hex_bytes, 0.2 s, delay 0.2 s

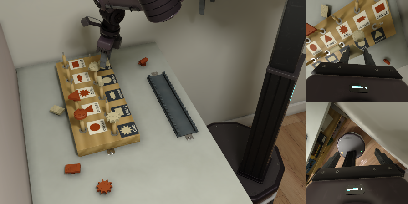R 235 800 1444, 0 100 0, 48 0 88, 110. L -173 833 1101, -20 98 5, 24 0 97, 41. Base. Camera 1788, 0 69 72, 100 0 0

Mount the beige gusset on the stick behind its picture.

80080080080080080000099998E89580C8027CCB5E800800800
